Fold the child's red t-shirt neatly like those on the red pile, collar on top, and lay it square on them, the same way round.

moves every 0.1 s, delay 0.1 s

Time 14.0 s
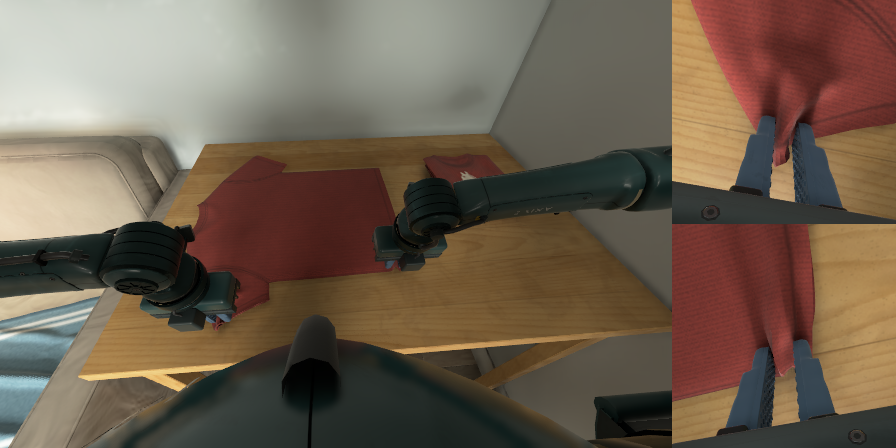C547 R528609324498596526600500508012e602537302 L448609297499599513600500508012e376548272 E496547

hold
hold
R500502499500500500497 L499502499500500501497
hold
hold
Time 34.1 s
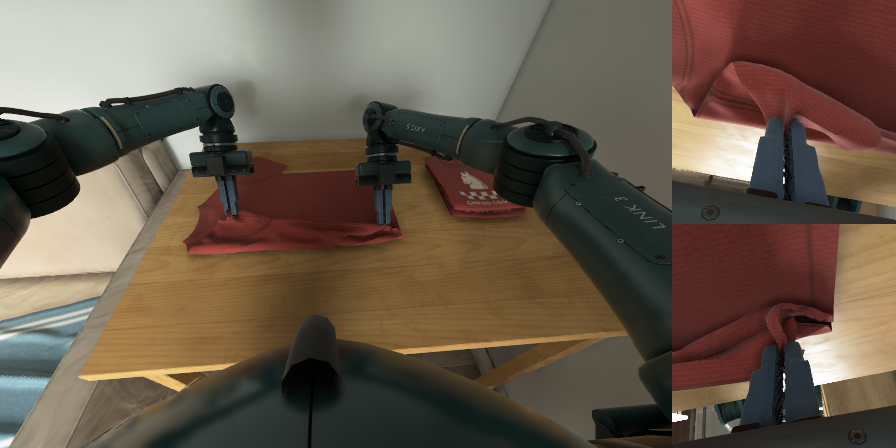C547 R525602346505579439600500508004e561545317 L442597350504588454600500508003e416539305 E496547

R502503504 L500508509504500500500
R501503503 L500508508503500501500
R501503503 L501507508503500501500
R501502503 L501506506
L500503503501500500500
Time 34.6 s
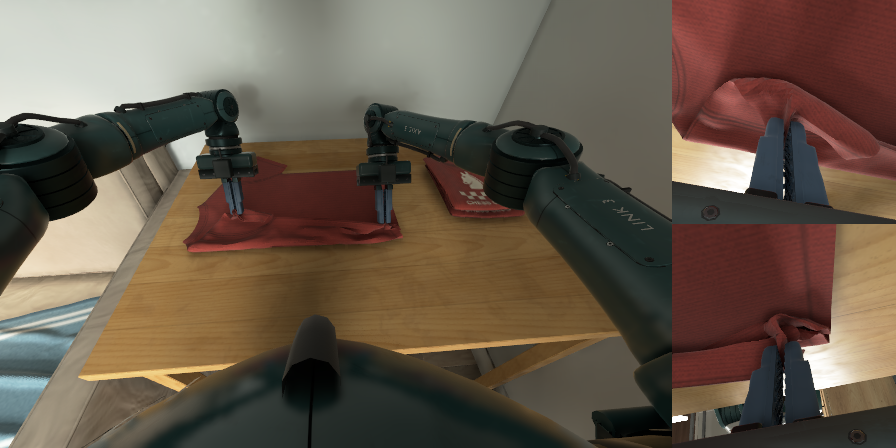C547 R526603348505579439600500508004e558546317 L442601354503591458600500508003e419540305 E496547

hold
hold
R501501501500500500505 L499500501501500500510
R501501501501500500512 L499501502501500500512
R500501501 L500501502501500500500
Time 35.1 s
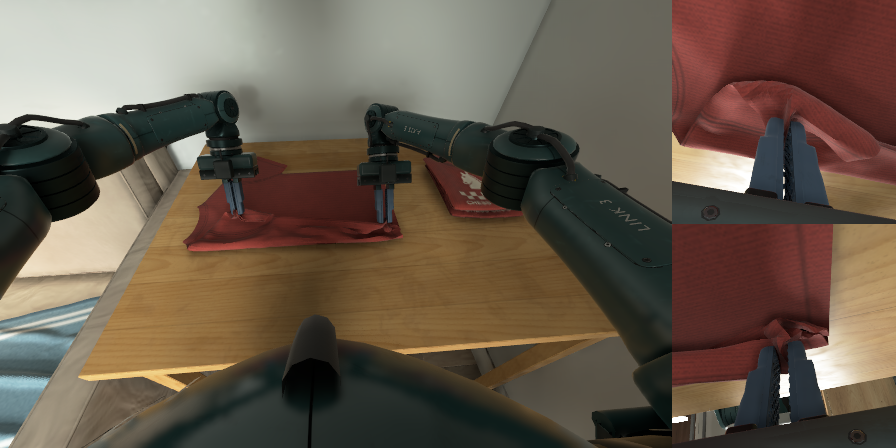C547 R526603348505579439600500508017e558546317 L442602354503591460600500508013e419540305 E496547

R500500503502500500506 L501501503501500500510
R501500504503500500500 L500500505503500500500
R501500505504500500507 L500500506506500500506
R501499506505500501500 L500500508507500500500
R501499507506500501505 L499500509506500501505
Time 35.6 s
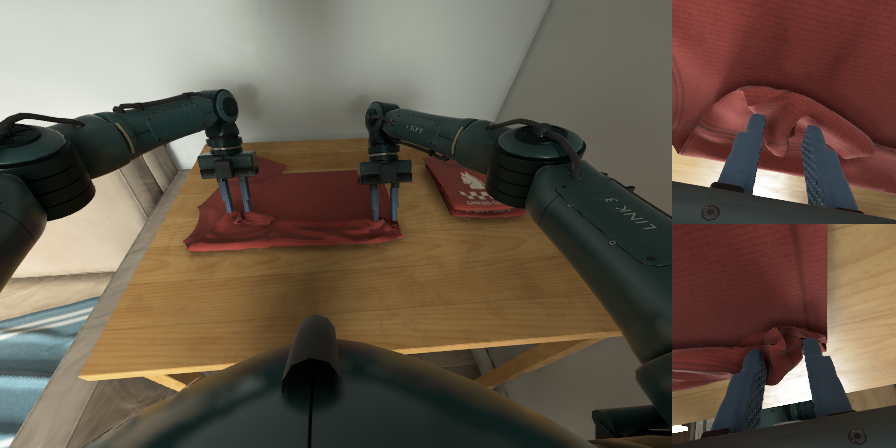C547 R526603350505583444600500508030e560545317 L442602357503594467600500508029e417540305 E496547

R501499509505500500500 L500500511506500501500
R500500510505500500500 L500500511506500500500e500495501
R500500510505500501500 L500501511507500500500
R500499509506500501500 L500500510507500501500
R500497509509500501500 L500499509507500501500
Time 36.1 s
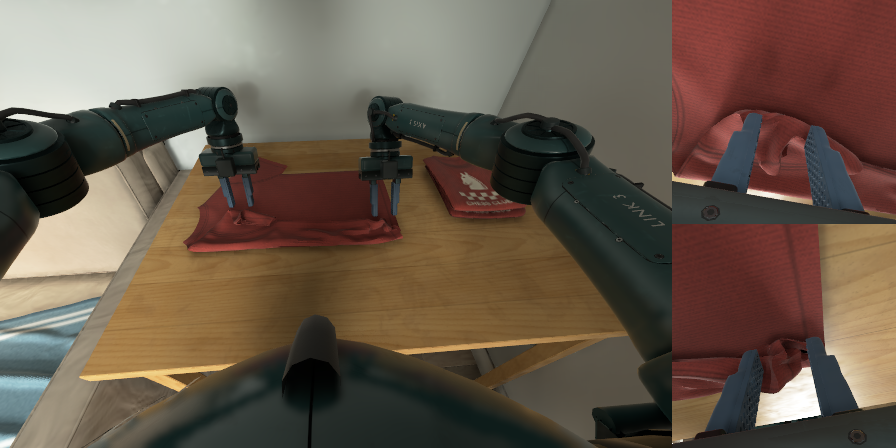C547 R526603355504588453600500508035e561543317 L442603363502598478600500508034e417538305 E496547

R499495510512500501500 L499497508508500501500
R499493510513500501500 L499494508508500500500
R499491510513500501500 L499491508508500500500
R499488511513500501500 L500489507508500500500
R500485511513500501500 L499486507508500501500
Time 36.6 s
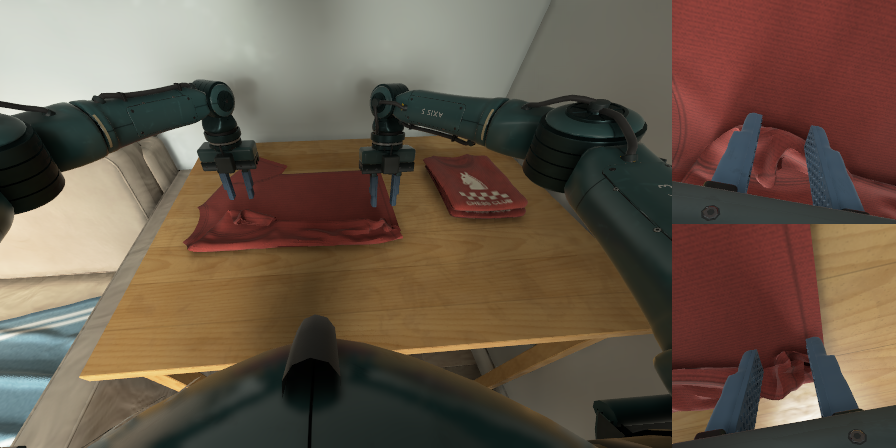C547 R526599361502597474600500508035e570537316 L442599367501600492600500508034e412535303 E496547

R499483511513500501500 L499484507508500501500
R499482511513500501500 L499483506508500501500
R499481512512500501500 L500481506508500500500e493486496
R499481511512500501500e509484496 L500482506507500500500
R500488507508500501500 L500489504
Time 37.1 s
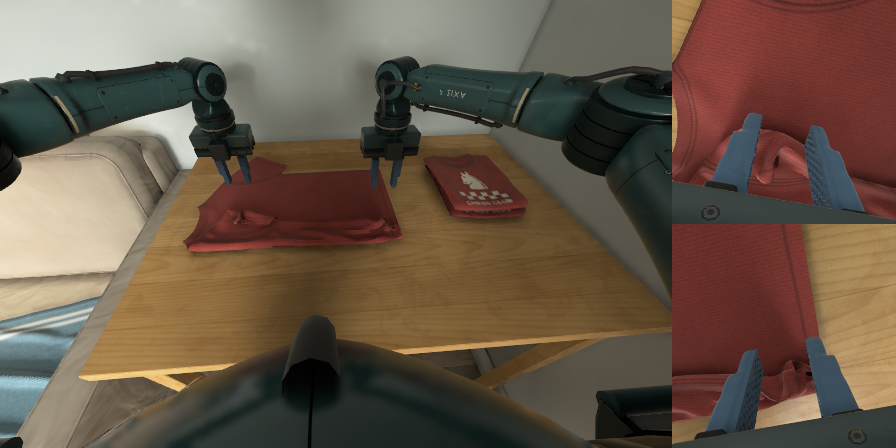C547 R525589367501600498600500508035e577529314 L441589371500600507600500508034e407528300 E496547

L500497501501500500500
hold
hold
R500502494499500500500 L500502493499500500500
R500505488498500500500 L502504487497500500500
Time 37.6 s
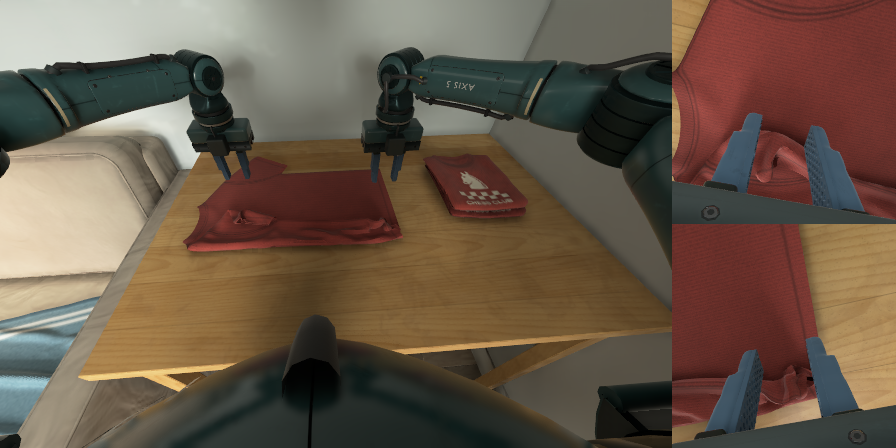C547 R525588367500600500600500508035e578528313 L441589370500600507600500508034e407528300 E496547

R500507483497500500500 L503506482496500500500
R500508481496500500497 L504508479495500500500
R500509479496500500500 L503509477494500499500
R500509478496500499500 L503509476493500499500
R500509477496500499500 L504509475493500500500
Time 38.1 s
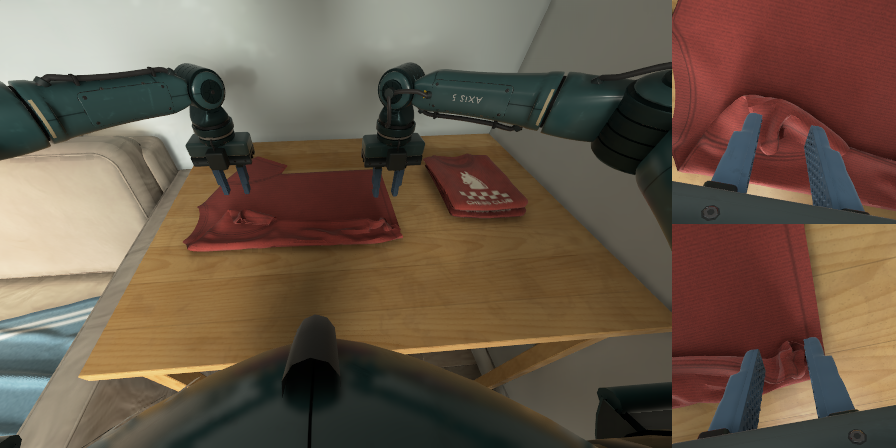C547 R525593356501600494600500508032e583530312 L443593359500600498600500508034e402529297 E496547

R500509477496500500496 L504509475494500500500
R500509479496500500500 L503508476494500499500e493501496
R500508480496500500500 L503508478494500499500e494500496
R501507483497500500500 L503507482495500500500
R501506486498500500500 L503506485496500500500
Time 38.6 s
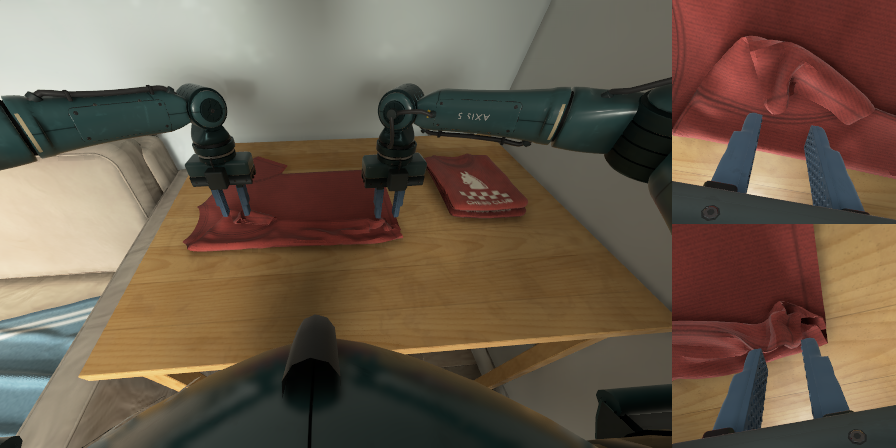C547 R526597345501599487600500508028e587532310 L445597347501599488600500508034e399530295 E496547

R500503492 L501503491
hold
hold
hold
R497504493500500500494 L502505498
R494508486500500500491 L503511496
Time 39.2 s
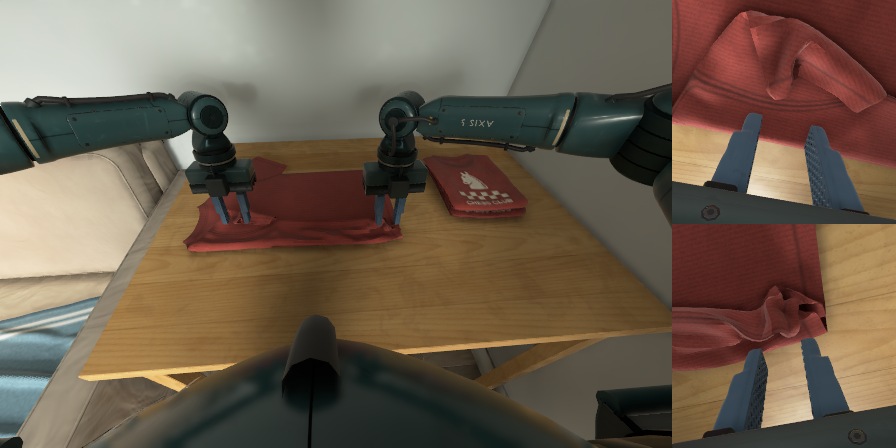C547 R526598343501599486600500508027e588532310 L445598344501599486600500508034e398531295 E496547

R494510486 L503513496
R495508489 L503512498
R496508492 L502510499
R497507496 L501508500
R499507501 L500507502
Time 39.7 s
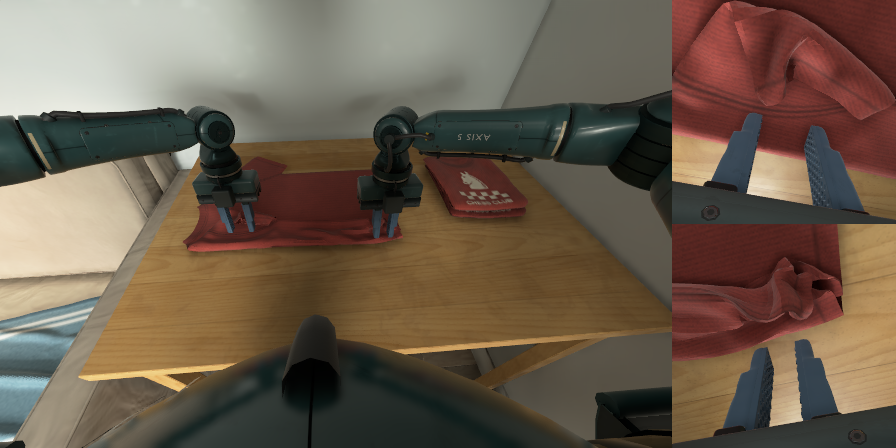C547 R523603337501599486600500508019e588534310 L447604343501599486600500508034e398534296 E496547

R501506505 L500507505
R502505508 L500505507
R502504509 L500503509
R502503510 L500502510
R502503509 L499501509
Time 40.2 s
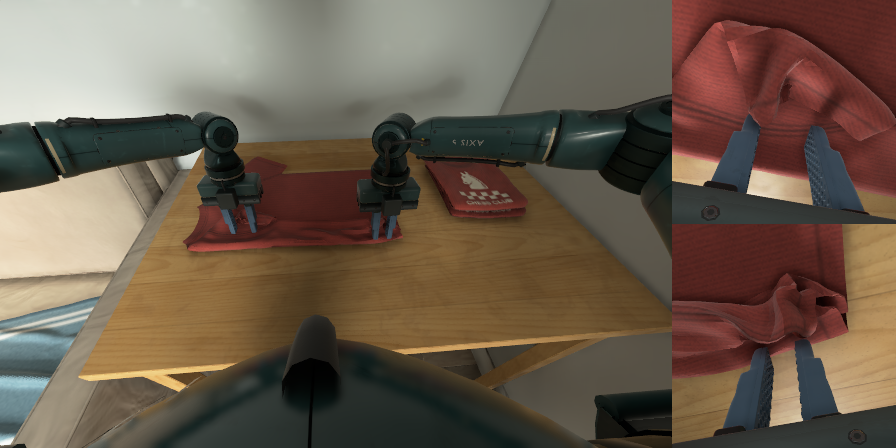C547 R523605340501599486600500508019e587536311 L447607346501599486600500508034e401536297 E496547

R502502509 L499500509
R503501509 L499500510
R503501509500500500497 L499501512
R503502510500500500496 L499501512
R503502510500500500508 L499500512
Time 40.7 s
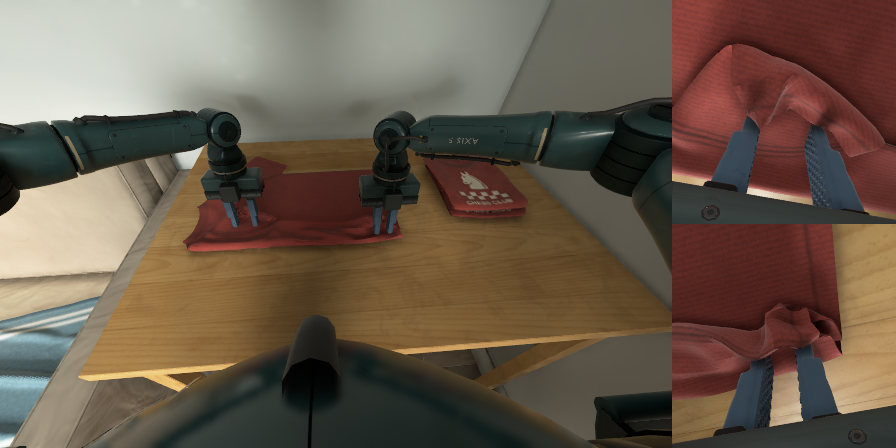C547 R525606345501599486600500508015e585537311 L446607352501599485600500508034e405537300 E496547

R503501510 L499500512e510498505
R503500509 L499500512
R503501509 L499500513
R503501510 L499500512
R502500510 L499500512
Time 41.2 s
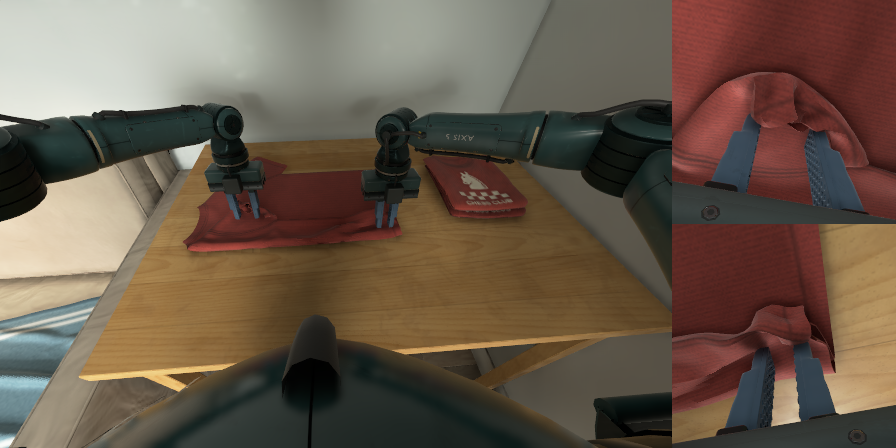C547 R526607350501599486600500508017e583538312 L446607359501599486600500508034e410537302 E496547

R502500510 L499500512
R503500510 L499501512
R504500511 L499500512502500500500
R504500511 L498500512503500500500
R503500511 L498500512504500500500
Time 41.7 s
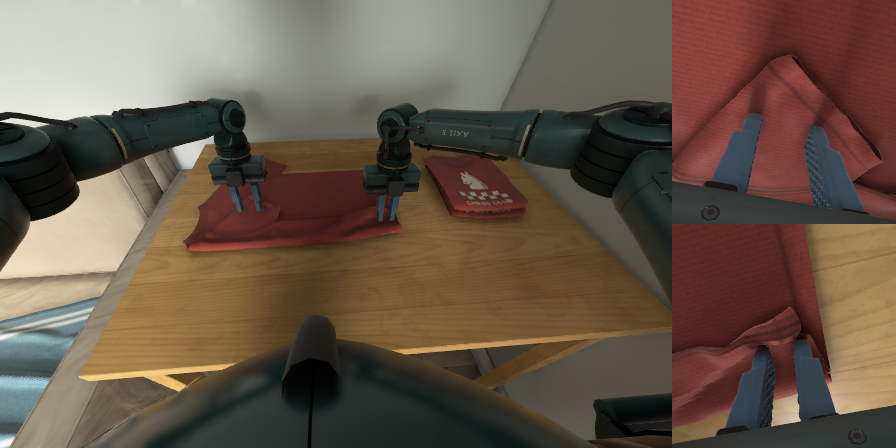C547 R528607356501599486600500508017e581538313 L445607365501599487600500508034e415539304 E496547

R503500511 L499500513504500501500
R504500511 L499500513504500501500
R504500511 L499500512504500500500
R502500511 L498500512504500500500
R501500511 L498499511504500500500
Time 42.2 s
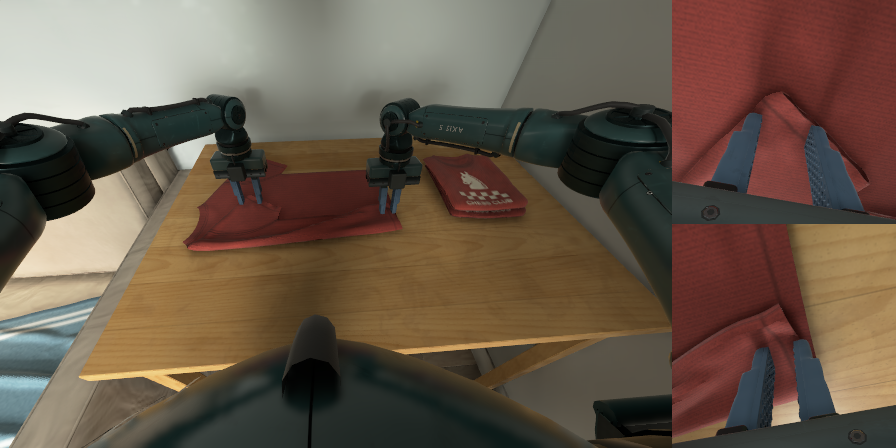C547 R530607362501599486600500508017e578539314 L444607372501600494600500508034e419540305 E496547

R502501511 L498499511504500500500
R501500510 L498499510504500501500
R500498510 L498498510506500501500
R499495510 L498495509508500501500
R499492510 L498492508509500501500
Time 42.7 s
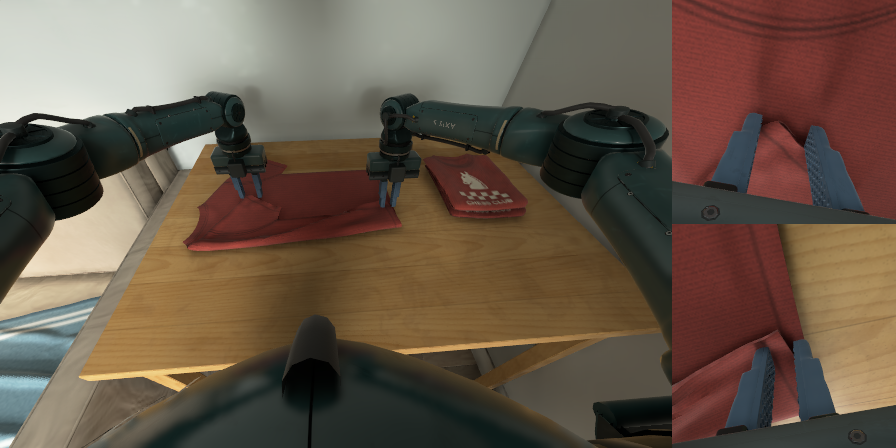C547 R530606368501599486600500508017e573540315 L443607377500600503600500508034e418539305 E496547

R500489511 L498489507509500500500e487488496
R500486511 L498486507508500500500
R500483510 L498484507508500501500
R499482510 L498483506509500501500
R499483509 L498484505508500500500
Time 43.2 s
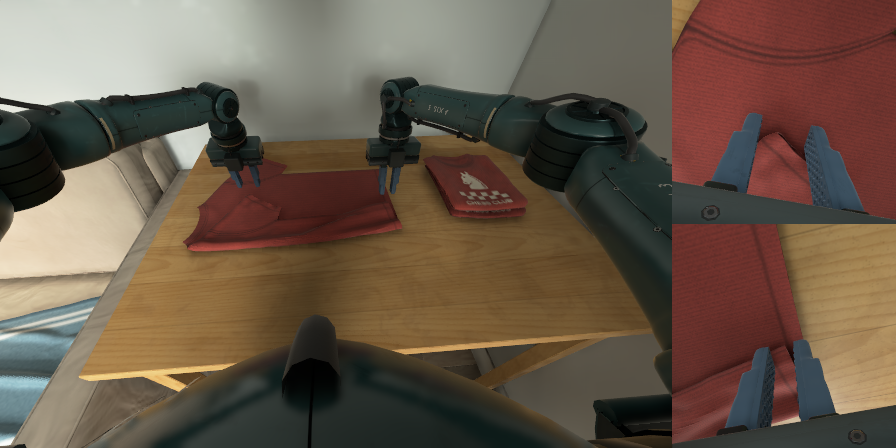C547 R530599373501599486600500508017e567537316 L442600381498598519600500508034e412533303 E496547

R499489506 L499489503505500500500
hold
hold
hold
R494506490504500500510
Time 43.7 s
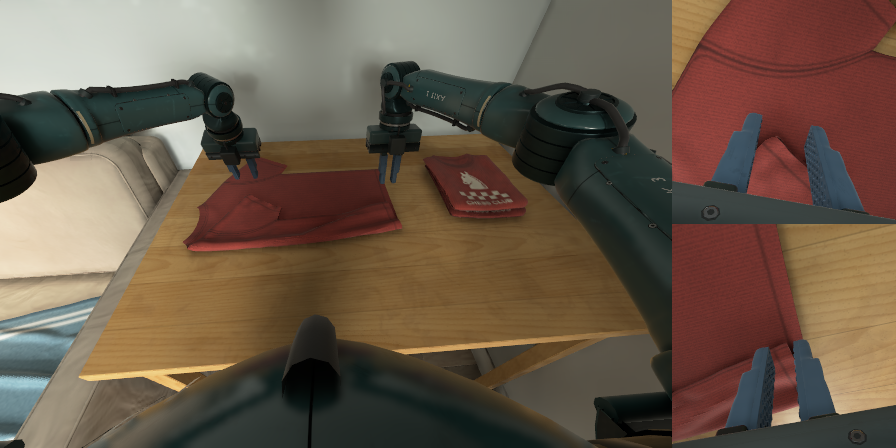C547 R530596375501599486600500508017e564536317 L442596382498597525600500508034e410532302 E496547

R487511480508500500517e532494494
R486512476510500500500e531491493
R487511478510500501509e526495493
R491511482510500502500e521499495
R495511486509500502500
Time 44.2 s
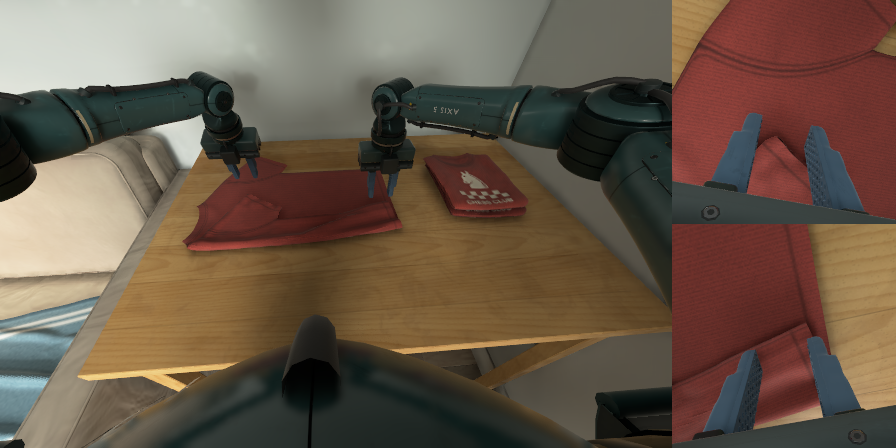C547 R524600365500600502600500508036e579533313 L442595382498597525600500508034e410531302 E496547

R498510490505500501500
R499509493502500500500
R500509495
R500508496
R500507496
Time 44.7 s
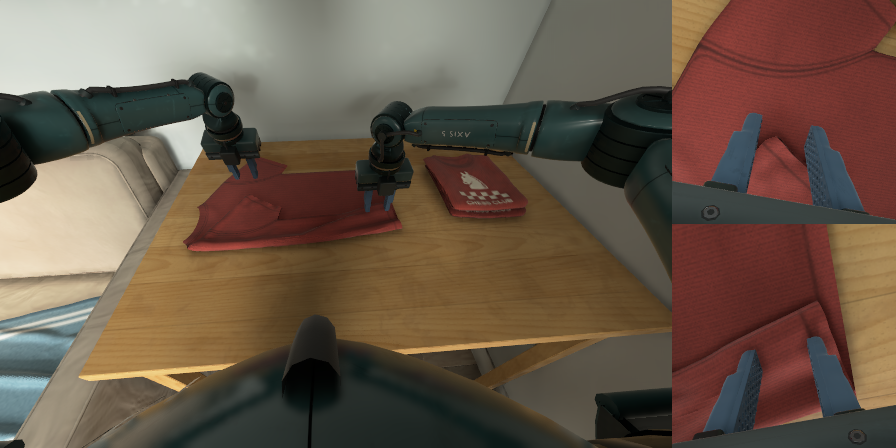C547 R523606361499600509600500508036e582535312 L442596382498597525600500508034e410532302 E496547

R501505496
R501502494
R501500492
R501500491
R501500490
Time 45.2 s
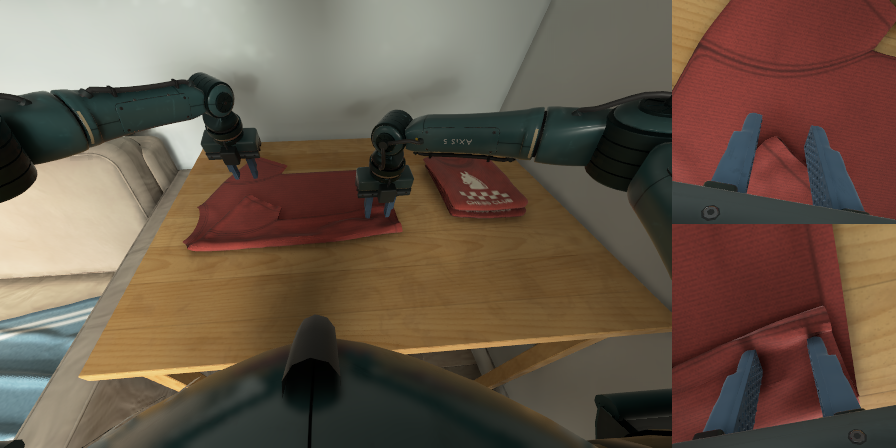C547 R523607358499600509600500508036e584535312 L442596382498597525600500508034e410532302 E496547

R501500489
R501500489
R501500489
R500500489
R500500490
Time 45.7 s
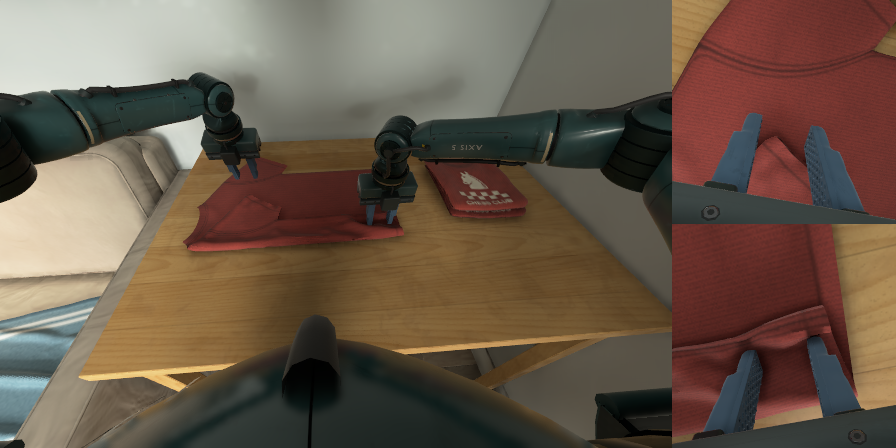C547 R524608352499600509600500508036e588534310 L442596382498597525600500508034e410532302 E496547

R501500491
R501500493
R500499494
R500497496
R500494497
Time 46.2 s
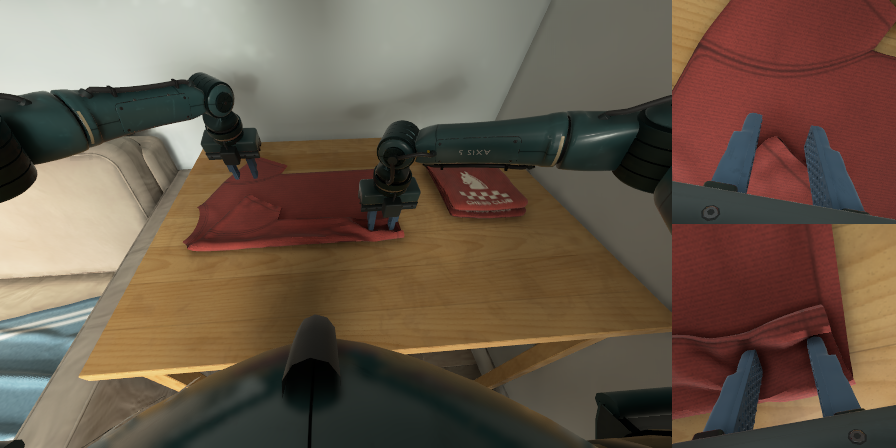C547 R524607348499600509600500508036e589534309 L442596382498597525600500508034e410532302 E496547

R501490498
R501486498
R501484499
R501484500
R502484503
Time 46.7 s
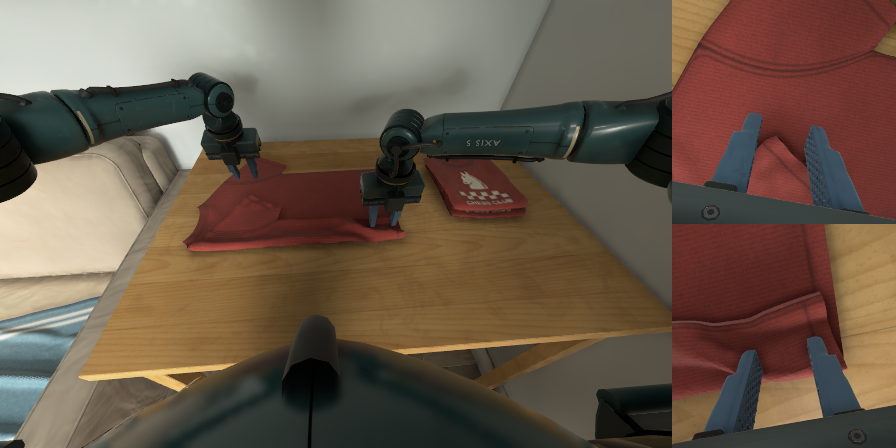C547 R524601347499600509600500508036e591531308 L442596382498597525600500508034e410532302 E496547

R502484507
R502484512
R502484516
R503482521
R503482521e492491502
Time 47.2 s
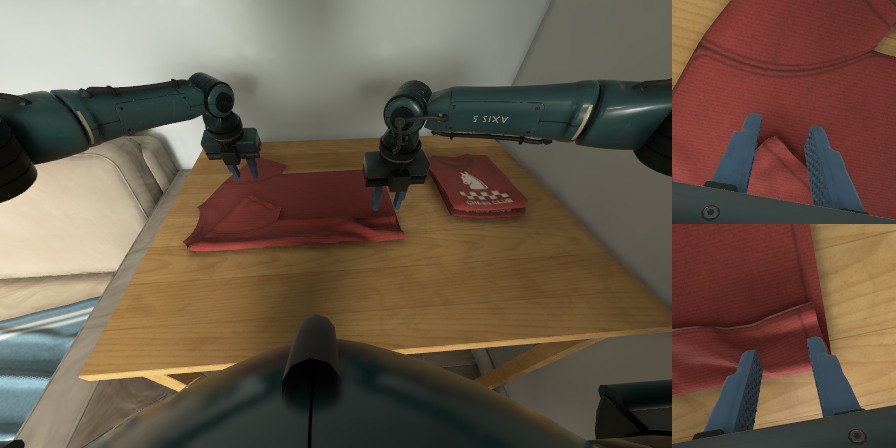C547 R526592353499600509600500508036e589527309 L442596382498597525600500508034e410532302 E496547

R502489514
hold
hold
hold
R500500500 B504500501
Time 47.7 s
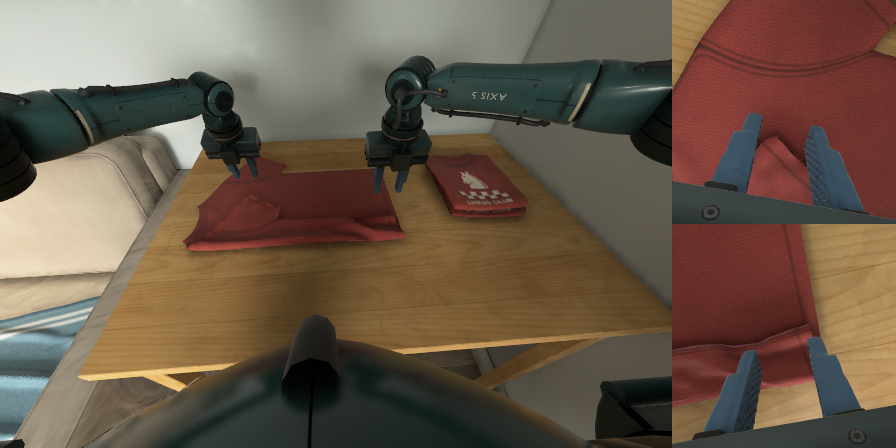C547 R526588358499600509600500508036e588525309 L442595382498597525600500508034e410532302 E496547

B517500506
B532501511
B541501514
B539501513
B526500509
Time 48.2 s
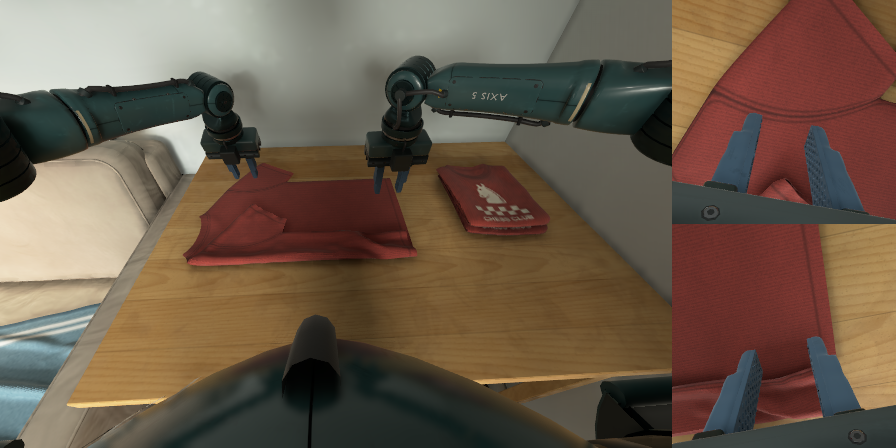C547 R526588357499600509600500508036e588525309 L442596382498597525600500508034e410532301 E496547

hold
hold
L500498499
hold
hold
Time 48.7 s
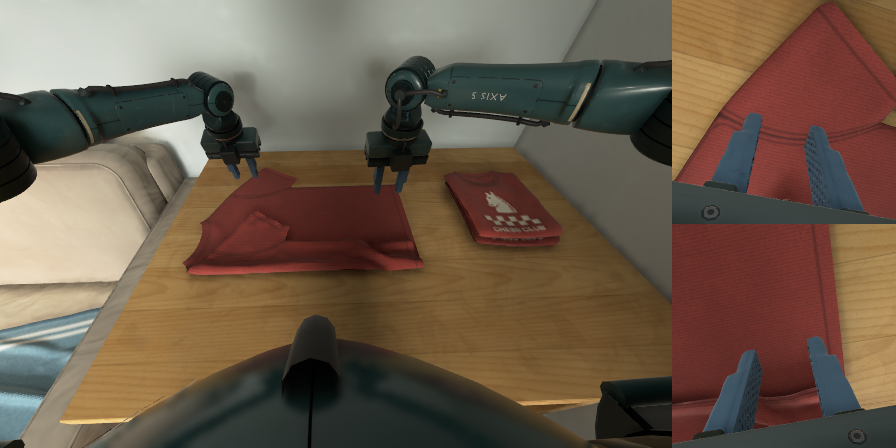C547 R526588358499600509600500508036e588525309 L442596382498597525600500508034e410532302 E496547

hold
R501501502500504500500 L500500502501501500500
R502503505500508500500 L501501504502503500500
R502504507499510500500 L502502506503504499500
R502504507499511501500 L502502506503504499500
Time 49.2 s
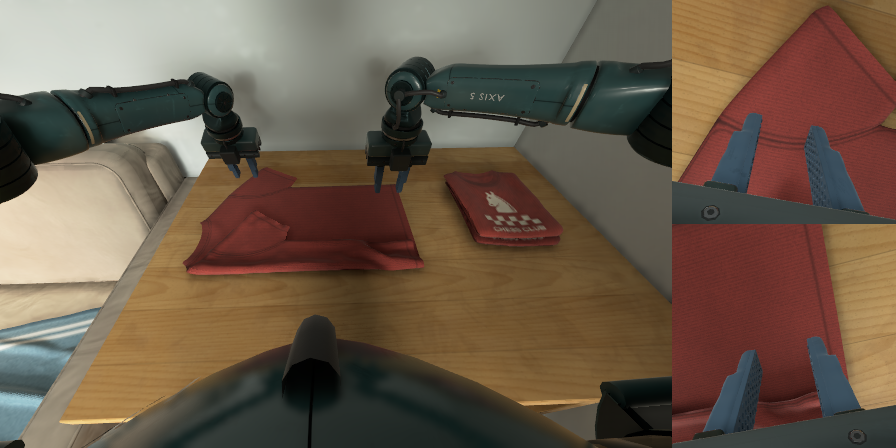C547 R527589359500600508600500499036e587526310 L442596384499596528600499504034e410532302 E496547

R503504508500513501500 L501502507503504499500
R503505509500514501500 L501502508504505499500
R503505509499515500500 L501502508504506499500
R503506510499516500497 L502502508504506499497
R504505510500517501500 L502502509504506499500
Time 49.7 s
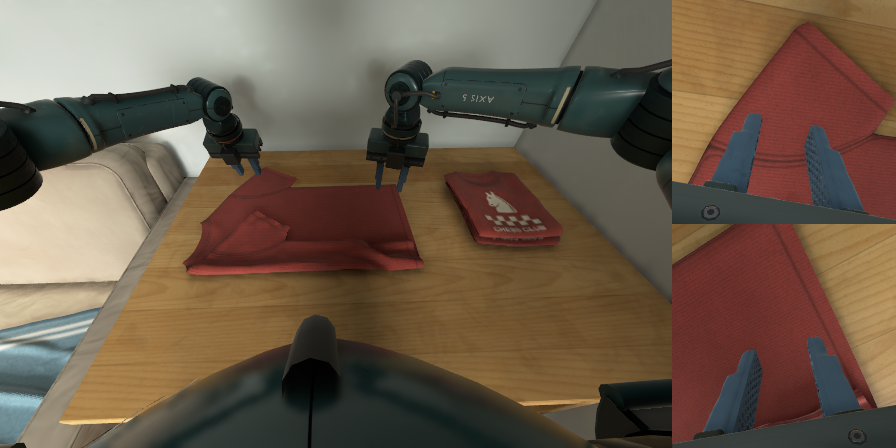C547 R529591364501600507596501472034e584528311 L443597388504594534600498495031e409534302 E496547

R504506511500517501500 L502502510505506499500
R504506511499518501500 L502502509505506499500
R504506511499518501500 L502502509505506499500
R504506512500519500500 L502502510505506499500
R504506512500519500500 L502503510505507499500
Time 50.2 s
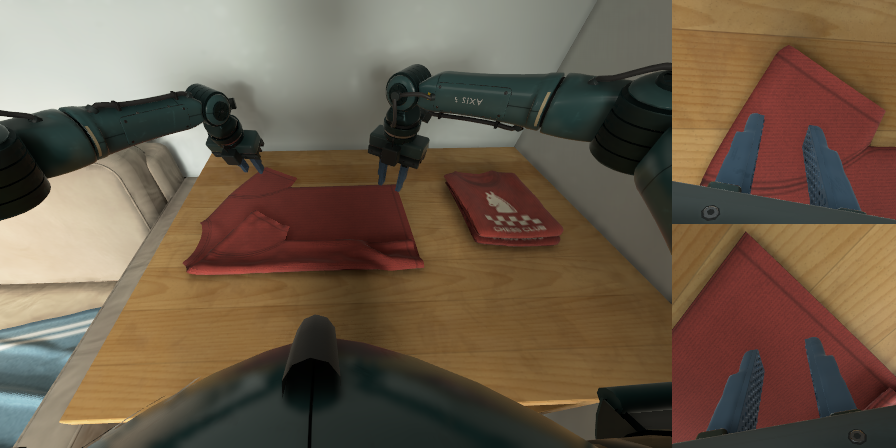C547 R531594370501600505581502441033e580530313 L444598393510591541598497483031e409537302 E496547

R504506512499519501500 L502503510505507499500
R505506512499519501500 L503502510505507499500
R504506512500518501500 L503502510505507499500
R504506511500518501500 L502503510505506499500
R504506511499518500500 L502502510504506499500
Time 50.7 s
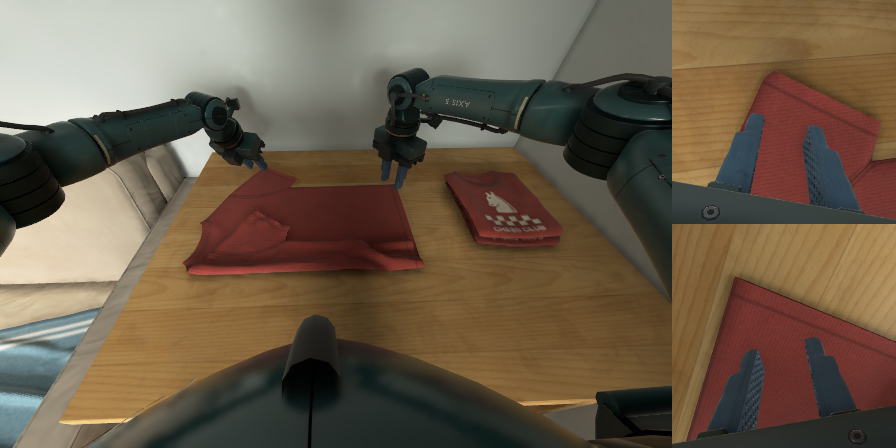C547 R533598377501600503556502417033e576533314 L445599398517586548595498470031e410541302 E496547

R504506511499518500497 L503502510504506499500
R503506511500517501500 L503502509504506499500
R504505510500516501500 L502502508504506499500
R503505510500515500500 L502502508504506499500
R503505510500514500500 L502502508504505499497
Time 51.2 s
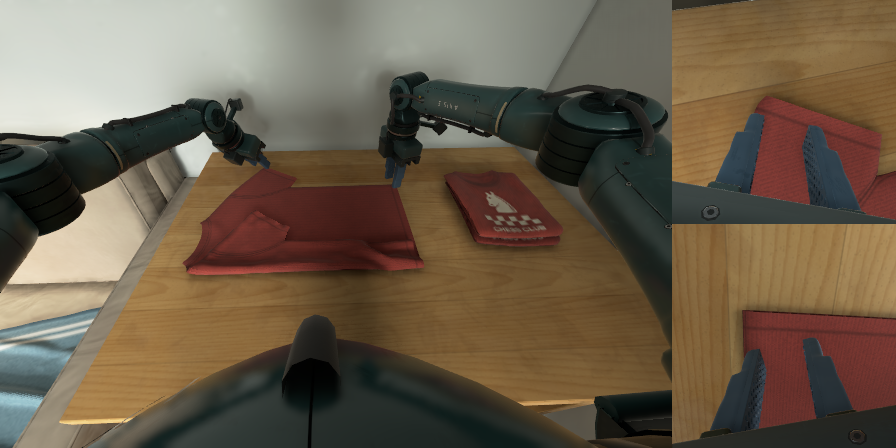C547 R535601382501600501527501404030e569536316 L446600403524583551591499459031e413545303 E496547

R503504508500513501500 L501502507504504499500
R503504507500512501500 L501502507504504499500
R502504507499511500500 L501501506503504499500
R502503506499509500500 L501501505502503499500
R501501503500505500500 L501501503501502500500
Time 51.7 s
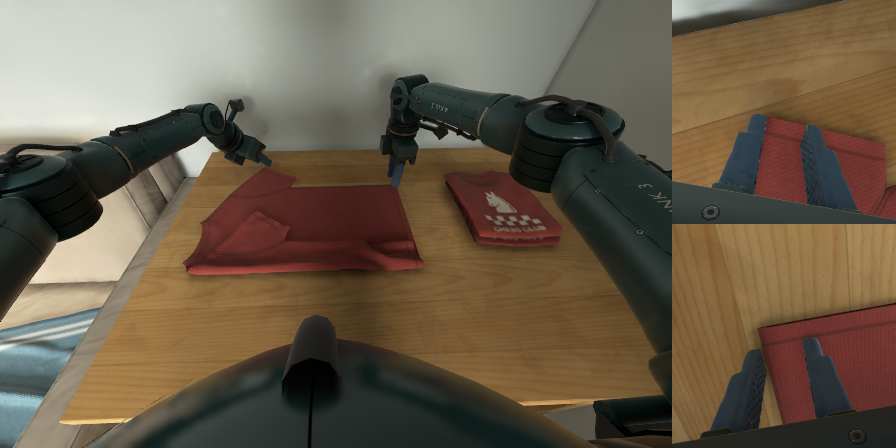C547 R536603386500600499506499400030e563539317 L447601406529579554588500453028e416548304 E496547

hold
hold
hold
R500502500 L499502499
R501504500 L500504499
R501506500 L500506498
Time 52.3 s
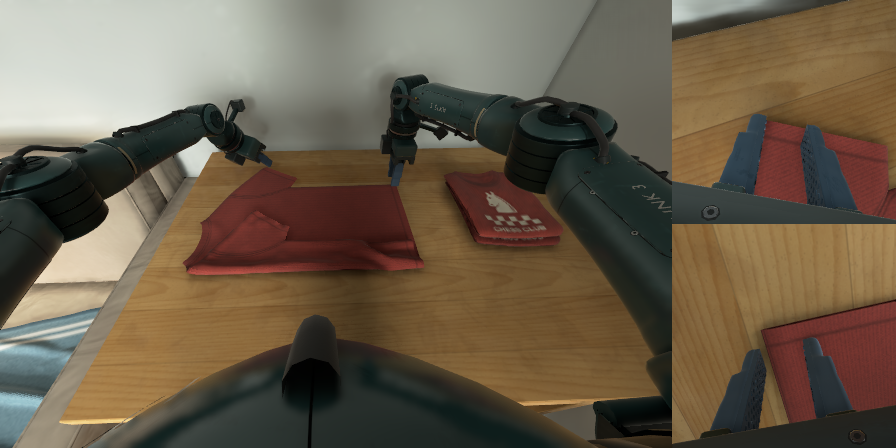C547 R536603387500600500504500400030e563540317 L447602407529579554588500452028e416549304 E496547

R501507499 L500507498
R500508499 L499508497
R500508499 L499508497
R500508499 L499508497
R500507499 L500508498
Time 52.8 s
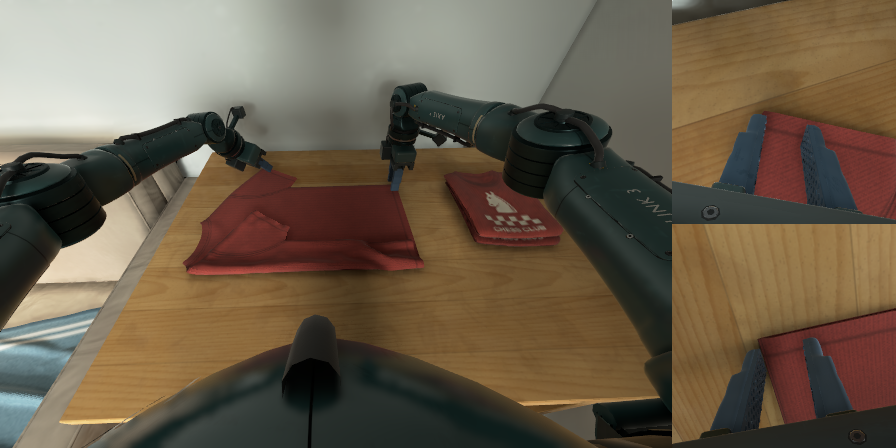C547 R537607386500600500504500400030e563542317 L447606405529579554588500452028e414551303 E496547

R500506499 L500507498
R500505499 L499505499e499499499
R500503500500500500497 L499504499
R500503500
hold
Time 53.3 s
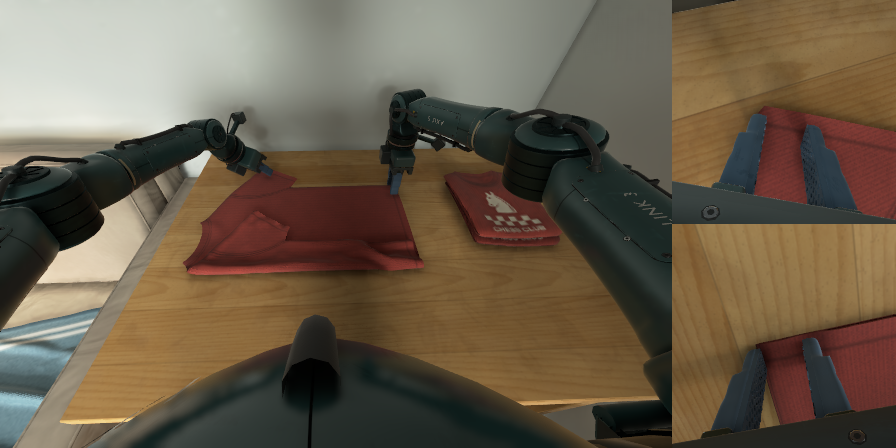C547 R537609386500600500504500400027e563543317 L447608405530578554588500452028e414551303 E496547

hold
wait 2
R500503499500500500497 L500503499499500500496
R500503499500500500492 L501503498499500500490
R500503499 L501503498500500501496
R500503499500501500497 L501503499500500501497
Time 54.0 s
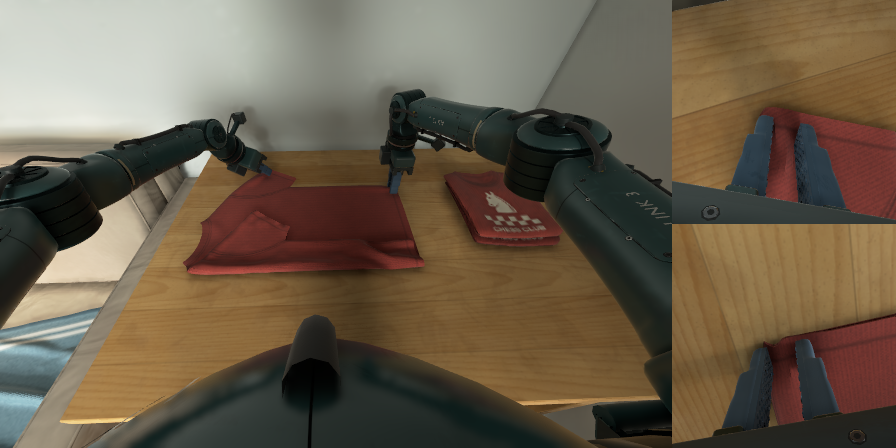C547 R537609385500600500504500400020e564542317 L447608404530578555588500452020e413551303 E496547

R500503498 L501503499
R500503498500500500495 L502503499499500500493
R500503498
R501503499500500500497 L502503499499500500497
R501503498
